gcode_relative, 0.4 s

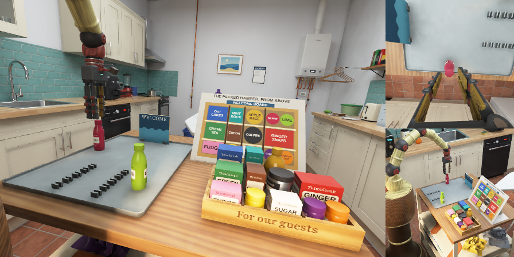R 662 181 161, 0 -1 -100, -99 -11 0, 45. Base. Camera 39 -360 288, 95 22 -22, 24 -97 7

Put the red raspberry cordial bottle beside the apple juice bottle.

G91 G1 X0.6 Y-2.6 Z-15.2 A0.6 B-0.2 C0.5 S45.4
